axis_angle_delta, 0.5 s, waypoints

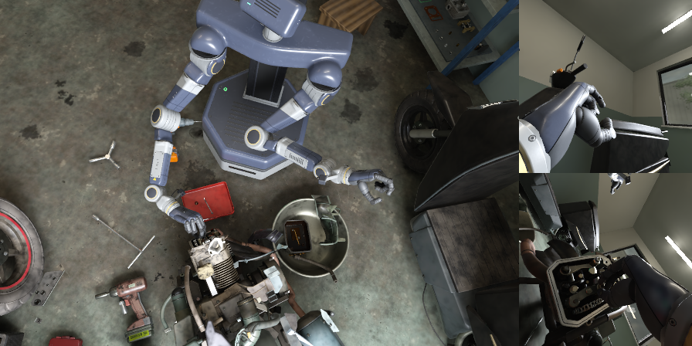R 659 -78 343, 70 57 -43, -20 73 66, 2, tips 16 38 124, 24 58 126, 6 52 124, -10 43 56, -22 42 51. L 453 483 677, 66 75 4, 41 -31 -86, 12, tips 18 -28 106, 17 -66 108, 6 -43 74, -10 -40 66, -22 -39 60. Base. Camera 881 62 1641, -38 1 -92, -24 97 11

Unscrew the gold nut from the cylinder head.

right position: 0.0 0.1 -0.1; rotation: -0.70 -0.57 0.43 57.6; gripper: 0.0; thumb: 0.1 1.4 -0.5; index: -0.3 -1.2 -0.5; middle: 0.0 -0.3 -0.2; ring: 0.0 0.0 0.0; little: 0.1 -0.1 0.1
left position: 0.0 0.0 0.0; gripper: 1.3; thumb: 0.0 0.0 0.0; index: 0.0 0.0 0.0; middle: 0.0 -0.1 -0.1; ring: 0.0 0.0 0.0; little: 0.0 0.0 0.0
base: 0.0 0.0 0.0
